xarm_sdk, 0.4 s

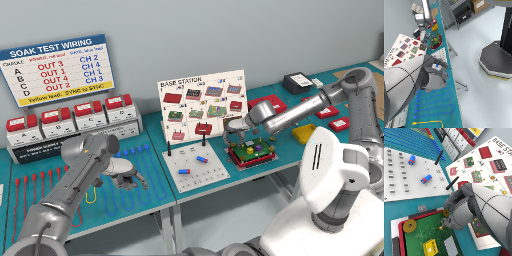R 640 -235 53, 0 0 -100, 85 53 -1, 26, tips 15 29 134, 25 72 135, 7 72 135, -11 44 71. L 512 322 231, 0 14 -99, -6 99 14, 0, tips 27 -85 102, 31 -119 131, 6 -44 70, -11 -41 63. Base. Camera -113 455 998, 65 -40 -65, -54 -84 -1
right.set_servo_cartesian([640.4, -234.9, 53.4, -179.7, 0.1, 122.0])
right.set_gripper_position(214)
right.move_thumb(15.1, 29.5, 134.3)
right.move_index(25.3, 71.9, 135.3)
right.move_middle(7.0, 71.5, 135.2)
right.move_ring(-11.0, 43.5, 70.8)
left.set_servo_cartesian([512.0, 321.6, 230.8, 171.8, 0.6, -176.3])
left.set_gripper_position(0)
left.move_thumb(27.2, -85.3, 102.3)
left.move_index(31.2, -118.8, 130.9)
left.move_middle(5.6, -43.6, 70.4)
left.move_ring(-10.6, -41.1, 63.3)
base.move(0.0, 0.0, 0.0)

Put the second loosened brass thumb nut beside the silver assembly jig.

right.set_servo_cartesian([640.2, -235.1, 52.9, -180.0, 0.0, 85.4])
right.set_gripper_position(212)
right.move_thumb(14.8, 29.6, 134.3)
right.move_middle(6.9, 71.9, 135.8)
right.move_ring(-11.0, 43.5, 70.9)
left.set_servo_cartesian([512.0, 321.2, 230.9, 171.8, 0.6, -176.3])
left.move_thumb(27.3, -85.5, 102.6)
left.move_index(31.2, -119.0, 130.9)
left.move_middle(6.3, -43.3, 69.6)
left.move_ring(-10.5, -40.2, 64.1)
base.move(-0.1, 0.1, 0.0)
